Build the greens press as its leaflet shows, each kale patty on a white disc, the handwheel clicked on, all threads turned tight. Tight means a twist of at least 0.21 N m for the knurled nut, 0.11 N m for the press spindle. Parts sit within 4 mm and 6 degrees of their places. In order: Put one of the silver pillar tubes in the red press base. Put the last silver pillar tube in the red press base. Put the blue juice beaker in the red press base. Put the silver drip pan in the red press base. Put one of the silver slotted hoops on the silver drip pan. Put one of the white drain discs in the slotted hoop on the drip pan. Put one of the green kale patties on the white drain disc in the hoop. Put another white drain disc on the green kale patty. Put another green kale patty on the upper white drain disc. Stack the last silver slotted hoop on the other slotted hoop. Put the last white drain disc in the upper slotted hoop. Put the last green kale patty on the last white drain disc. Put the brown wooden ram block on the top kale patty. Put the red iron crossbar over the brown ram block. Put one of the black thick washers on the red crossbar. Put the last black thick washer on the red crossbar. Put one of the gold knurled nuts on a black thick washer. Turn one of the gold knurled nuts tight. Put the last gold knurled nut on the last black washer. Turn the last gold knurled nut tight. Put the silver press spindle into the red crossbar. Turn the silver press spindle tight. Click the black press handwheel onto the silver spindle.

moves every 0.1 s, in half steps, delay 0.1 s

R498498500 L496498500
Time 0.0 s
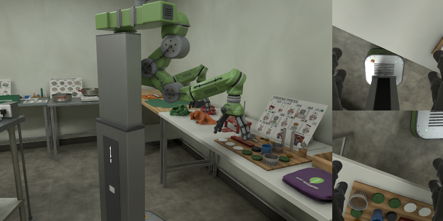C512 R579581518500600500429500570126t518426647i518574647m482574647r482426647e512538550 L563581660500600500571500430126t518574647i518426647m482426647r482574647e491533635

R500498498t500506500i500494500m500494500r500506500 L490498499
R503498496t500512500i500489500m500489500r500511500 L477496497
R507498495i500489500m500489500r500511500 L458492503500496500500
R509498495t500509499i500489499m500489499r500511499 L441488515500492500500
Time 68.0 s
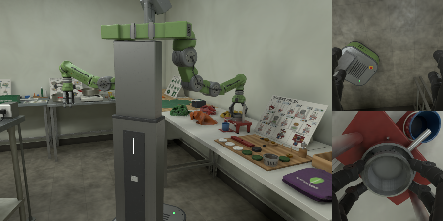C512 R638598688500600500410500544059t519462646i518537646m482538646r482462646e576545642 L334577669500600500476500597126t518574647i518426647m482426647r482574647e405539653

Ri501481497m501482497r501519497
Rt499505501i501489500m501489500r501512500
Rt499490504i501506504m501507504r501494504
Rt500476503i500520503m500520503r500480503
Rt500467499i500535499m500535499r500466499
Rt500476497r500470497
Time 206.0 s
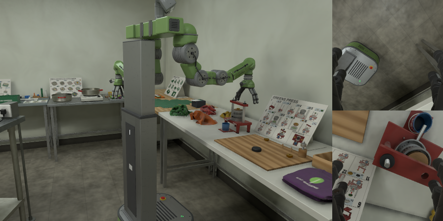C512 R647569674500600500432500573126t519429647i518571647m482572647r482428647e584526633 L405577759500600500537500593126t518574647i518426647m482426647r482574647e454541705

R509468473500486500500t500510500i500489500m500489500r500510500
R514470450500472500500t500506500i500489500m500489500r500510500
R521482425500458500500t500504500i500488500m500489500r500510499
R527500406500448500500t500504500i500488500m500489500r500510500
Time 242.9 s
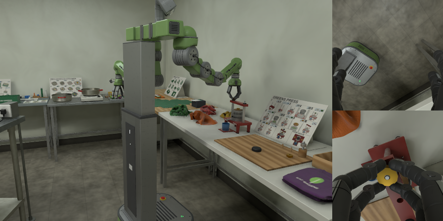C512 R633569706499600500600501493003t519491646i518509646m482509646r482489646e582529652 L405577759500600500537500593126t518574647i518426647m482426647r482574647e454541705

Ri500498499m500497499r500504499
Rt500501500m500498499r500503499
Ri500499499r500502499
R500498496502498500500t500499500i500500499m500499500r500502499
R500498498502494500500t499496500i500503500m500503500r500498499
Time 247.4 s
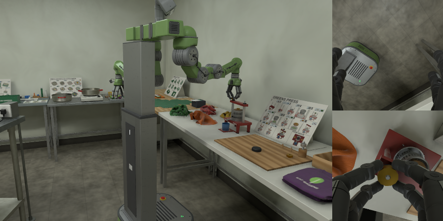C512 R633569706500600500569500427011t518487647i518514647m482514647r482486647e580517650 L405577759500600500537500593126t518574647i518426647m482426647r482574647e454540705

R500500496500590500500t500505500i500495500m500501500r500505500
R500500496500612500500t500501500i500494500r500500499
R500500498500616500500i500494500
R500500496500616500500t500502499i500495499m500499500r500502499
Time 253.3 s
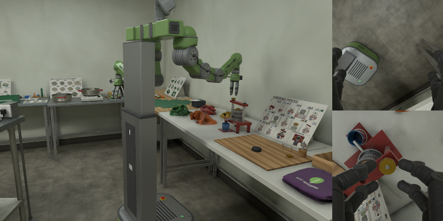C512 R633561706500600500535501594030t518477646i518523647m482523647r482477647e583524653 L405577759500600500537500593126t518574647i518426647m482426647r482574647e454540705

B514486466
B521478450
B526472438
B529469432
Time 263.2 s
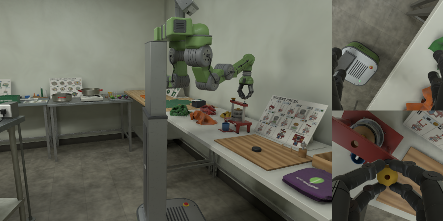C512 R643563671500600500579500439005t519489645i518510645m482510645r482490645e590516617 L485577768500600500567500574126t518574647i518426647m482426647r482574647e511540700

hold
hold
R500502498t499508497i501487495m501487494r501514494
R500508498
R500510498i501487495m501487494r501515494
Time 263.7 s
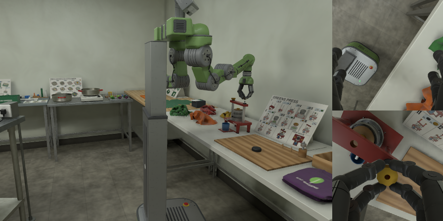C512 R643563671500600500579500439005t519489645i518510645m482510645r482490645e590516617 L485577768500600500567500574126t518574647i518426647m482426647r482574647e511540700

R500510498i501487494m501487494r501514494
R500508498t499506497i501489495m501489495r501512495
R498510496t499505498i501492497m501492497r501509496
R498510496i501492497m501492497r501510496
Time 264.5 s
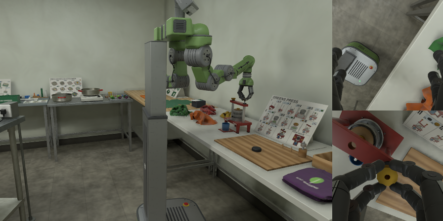C512 R643565671500600500579500439005t518489646i518510645m482510645r482490645e590517617 L485577768500600500567500574126t518574647i518426647m482426647r482574647e511541700

Ri501489496m501488495r501513495
Ri501489496m501488495r501513495
Rt500506497i501491496m501490495r501511495
R500496498t500505498i501492497m501491496r501509496
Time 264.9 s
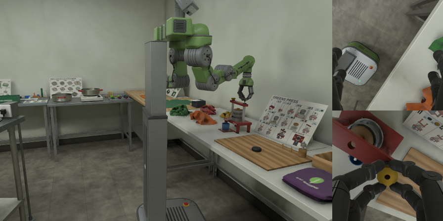C512 R643565671500600500579500439005t518489646i518510646m482510645r482490646e590517617 L485577768500600500567500574126t518574647i518426647m482426647r482574647e511540700

R498492496i501492496m501491496r501509496
R498490498i501491496m501491496r501510496
Ri501492497m501491497r501510496
Ri501492497m501491497r501510496
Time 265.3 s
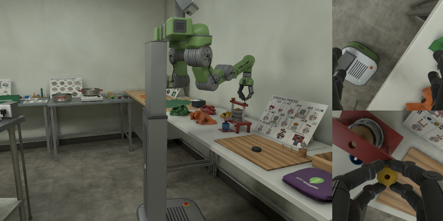C512 R643564671500600500579500439006t519488646i518510645m482510645r482490646e590517617 L485577768500600500567500574126t518574647i518426647m482426647r482574647e511540700

R500498498i501492497m501491497r501510496
Ri501492497m501491496r501509496
hold
hold
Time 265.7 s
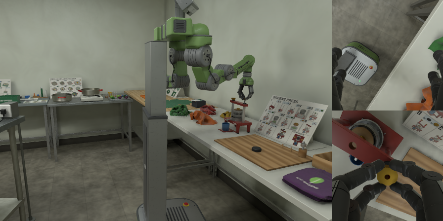C512 R643564671500600500579500439006t519489646i518510646m482510646r482490646e590517618 L485577768500600500567500574126t518574647i518426647m482426647r482574647e511540700

R498502496
R498506498i501492497m501491496r501510496
R498508498i501492497m501491496r501510496
R498506498i501492497m501491496r501510496
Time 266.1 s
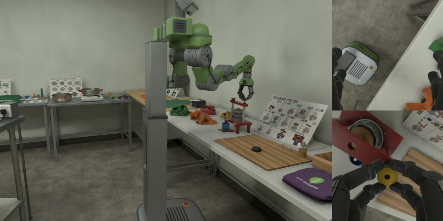C512 R643565671500600500579500439006t519489646i518510646m482510645r482490646e590517617 L485577768500600500567500574126t518574647i518426647m482426647r482574647e511540700

R498510496t499506497i501490495m501490495r501511495
R498498498t499508497i501489495m501488495r501513495
Ri501489495m501488495r501513495
R500498498i501489496m501488495r501512495
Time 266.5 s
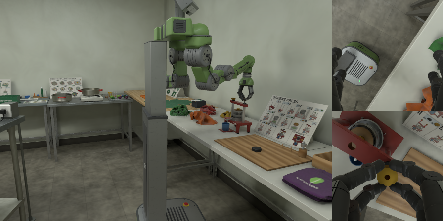C512 R643565672500600500579500439005t518489645i518510645m482510645r482490646e590517618 L484577768500600500567500574126t518574647i518426647m482426647r482574647e511540700

Ri501489496m501488495r501513495
Ri501489496m501488495r501512495
Ri501489495m501488495r501512494
R498498496t500505498i501492497m501491497r501509496
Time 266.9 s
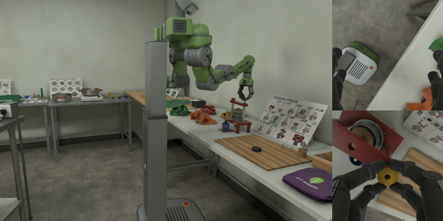C512 R644565672500600500579500439005t518489646i518510646m482510645r482490646e590517618 L485577768500600500567500574126t518574647i518426647m482426647r482574647e511540700

R498496496502500500500i501492497m501491497r501509496
R498492496i501492496m501491496r501509496
Ri501491496m501490496r501509496
hold
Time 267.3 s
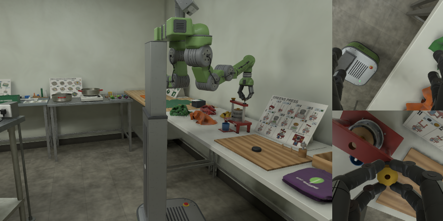C512 R643564671500600501579500439005t519489646i518510646m482510646r482490646e590517617 L485577768500600500567500574126t518574647i518426647m482426647r482574647e511540700

hold
R498500498
R498504498
R498506498
R498508498
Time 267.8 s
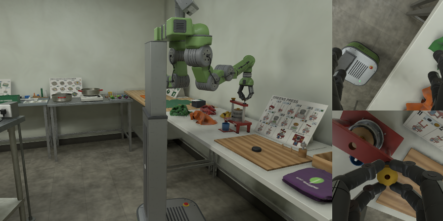C512 R643565672500600500579500439005t519489646i518510646m482510645r482490646e590517617 L485577768500600500567500574126t518574647i518426647m482426647r482574647e511540700

R498510496i501492497m501491496r501510496
R498498498t499506497i501490496m501490495r501511495
Rt499507497i501488495m501488495r501512495
Ri501488495m501488495r501512495
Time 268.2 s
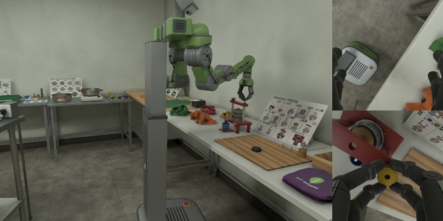C512 R643565672500600501579500439005t518489646i518510646m482510645r482490645e590518617 L484577768500600500567500574126t518574647i518426647m482426647r482574647e511540700

Ri501489495m501488495r501512495
Ri501489495m501488495r501512495
hold
R498498496i501490496m501489495r501511495
R498496496t500505498i501492497m501491497r501509497
R498494496i501492497m501491497r501509497
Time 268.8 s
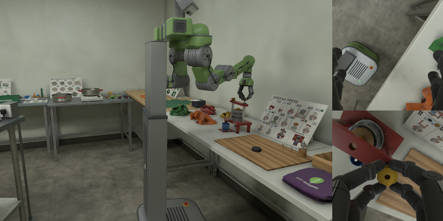C512 R643565672500600501579500439005t518489646i518510645m482510645r482490645e590517617 L485577768500600500567500574126t518574647i518426647m482426647r482574647e511540700

R498492496498500500500i501492497m501491497r501509497
R495494495i501492497m501491496r501510496
R495496495
hold
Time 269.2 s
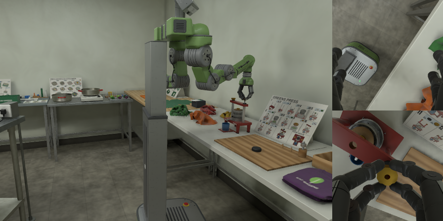C512 R643564671500600500579500439005t519489646i518510646m482510646r482489646e590517617 L485577768500600500567500574126t518574647i518426647m482426647r482574647e511540700

hold
R500498496
hold
R500500496
R498504496
R498508496
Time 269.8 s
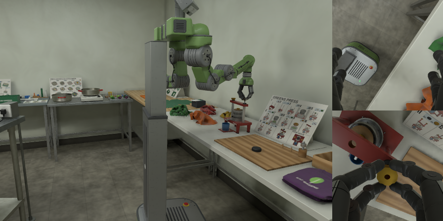C512 R643564671500600500579500439005t519489646i518510646m482510646r482489646e590517617 L485577768500600500567500574126t518574647i518426647m482426647r482574647e511540700

R498508496
R498508498
R498508498
R498508498
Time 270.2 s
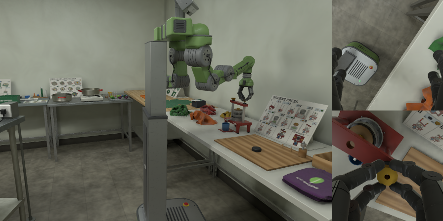C512 R643566671500600500579500439005t519489646i518510646m482510646r482489646e590518617 L485577768500600500567500574126t518574647i518426647m482426647r482574647e511540700

R498508496502500498500
R498506496i501492497m501491496r501510496
Ri501492497m501491496r501510496
Rt499506497i501491496m501491495r501511495
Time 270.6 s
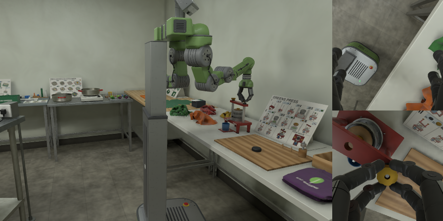C512 R643568671501600500579500439006t519489646i518510646m482510645r482490646e589520617 L485577768500600500567500574126t518574647i518426647m482426647r482574647e511540700

Rt499505498i501492497m501491496r501510496
Rt499506497i501491496m501491496r501511495
R498500496500528500500i501491496m501490496r501510496
R498500496500572500500i501491496m501490496r501510496
R500500498500602500500i501490496m501489495r501511495
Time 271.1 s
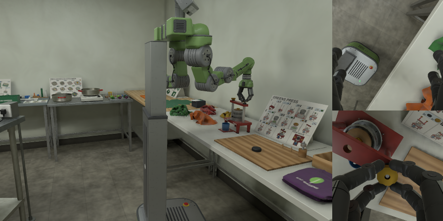C512 R643568671501600500570500429005t518488645i518510645m482510645r482490646e589520617 L485577768500600500567500574126t518574647i518426647m482426647r482574647e511540700

R500500498500612500500t499508497i501489496m501488495r501512495
R498498498500612500500t500509497i501488495m501486494r501514494
R500498498500612500500i501488495m501486494r501514494
R500498498500612500500t500509496i501488495m501486494r501514494
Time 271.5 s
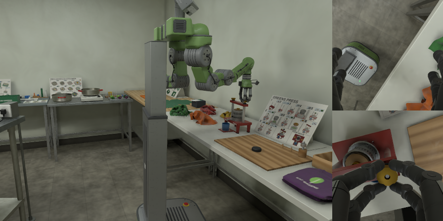C512 R643568671500600500499500400005t518489646i518510645m482510645r482490645e590524618 L484577768500600500567500574126t518574647i518426647m482426647r482574647e511540700

R500498498500614500500i501488494m501486493r501513494
R500498498500614500500i501488494m501486493r501513494
R500498498500614500500i501487494m501486493r501513494e503508506
R500498498500612500500i501487495m501486494r501513494e500500504
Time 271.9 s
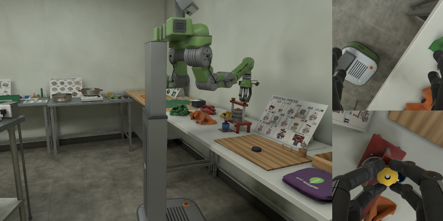C512 R643568671500600500427500431004t519489645i518510645m482510645r482491645e591528619 L484577768500600500567500574126t518574647i518426647m482426647r482574647e511540700

R500498498500612498500i501487495m501486494r501513494e500496502
R500498498500614498500i501487494m501486493r501513494e500496502
R500498498500612500500i501487494m501486493r501513494
R500498496500612500500i501487494m501486493r501513494e502498502 Le500502502
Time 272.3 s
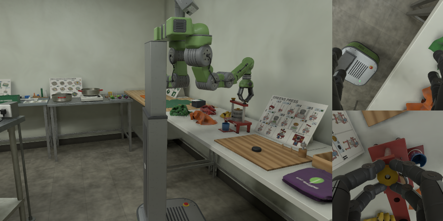C512 R643568671500600499400500504005t519489645i518510646m482510645r482491645e591528619 L484577768500600500567500574126t518574647i518426647m482426647r482574647e511540700

R500498496500614500500i501487494m501486493r501513494e500498502
R498498498500614500500i501487494m501486494r501513494e500500502
R498496498502614500500i501487494m501486494r501513494e500502502
R500496496500612500500i501487494m501486494r501513494e500498502
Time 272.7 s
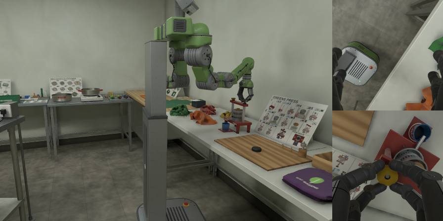C512 R643568671499600500434500575005t519489645i518510645m482510645r482491645e591528619 L485577768500600500567500574126t518574647i518426647m482426647r482574647e511541700

R498496496500612500500i501488494m501486494r501513494e500496502
R498496498500614500500i501487494m501486493r501513494e500500502
R498496498500614498500i501488494m501486493r501513494e500500502
R498496496500612500500i501488495m501486494r501513494e500500502
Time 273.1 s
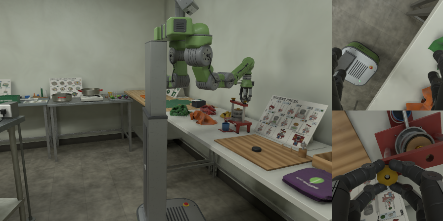C512 R643568671499600500508500600005t519489645i518509645m482510645r482491645e591528619 L485577768500600500567500574126t518574647i518426647m482426647r482574647e511541700

R498496498500612500500i501488495m501486494r501513494e500500502
R498496498502614500500i501488495m501486494r501513494e500500502
R498496498500614498500t499509496i502488495m501487494r501513494e498498502
R498496498500614500500i502488495m501487494r502513494
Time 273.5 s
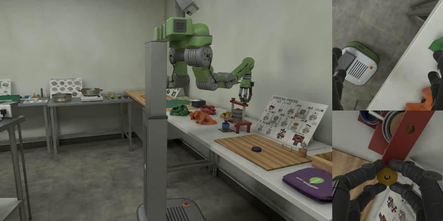C512 R643568671500600500577500563005t519489645i518509645m482510645r482491645e591529619 L485577768500600500567500574126t518574647i518426647m482426647r482574647e511541700

R498496498500612500500i502488494m502486493r502513494e502508504
R498496498500586500500i502488494m502486493r502513494
R498496498500542498500i502488495m502486494r502513494
Ri502488495m502486494r502513494
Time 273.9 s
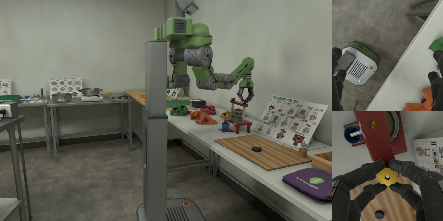C512 R643568671500600500600500501004t519489645i518509645m482510645r482491645e592530619 L485577768500600500567500574126t518574647i518426647m482426647r482574647e511541700

Ri502488495m502486494r502513494
Rt499508497i501488495m501487494r501512495
R498496498500496500500t500504499i501494498m501493498r501506498
R498496498500494500500t500499500i500499500m500499500r500501500
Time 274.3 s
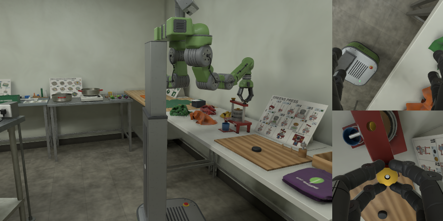C512 R643568671500600500600500500005t518489646i518510645m482510645r482490646e591531619 L485577768500600500567500574126t518574647i518426647m482426647r482574647e511541700

R498496498500492500500i500501500m500501500r500499500
R498498498502490500500t500498499i500502499m500502499r500499499
R498498498502464500500t500498499i500502499m500502499r500498499
R498498498500426500500t500497500i500503500m500503500r500498500
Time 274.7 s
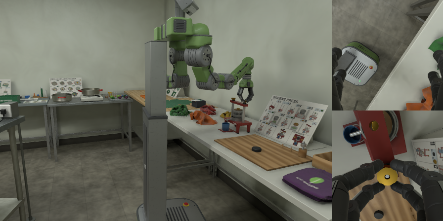C512 R643568671500600501600500508009t519487645i518512646m482512646r482488646e591530619 L485577768500600500567500574126t518574647i518426647m482426647r482574647e511541700

R498498498500398500500i500502500m500503500r500499499
R498500496500390500500t500499500m500502500
R500500496500388500500
R500498496500388500500
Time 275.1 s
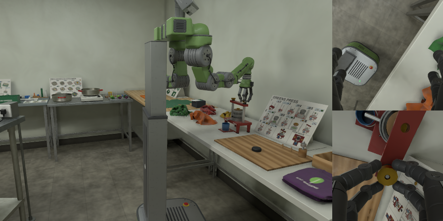C512 R643568671500600500571500571014t519485645i518514646m482515645r482486645e591528618 L485577768500600500567500574126t518574647i518426647m482426647r482574647e511541700

R498498498500390500500i500502500m500501500r500498500
R498498498500388500500i500501500
R498498496500388500500i500501500
R500498496500388500500
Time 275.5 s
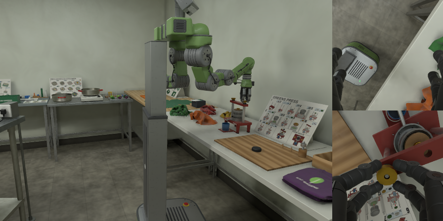C512 R643568671500600500499500600015t519485645i518515646m482515645r482484645e590524618 L485577768500600500567500574126t518574647i518426647m482426647r482574647e511541700

R498500496500390500500t500499501i500501501m500501501r500499501
R498498498500388500500t500498501i500502501r500499501
R498498498500388500500m500501501
R500496498500388500500m500501500
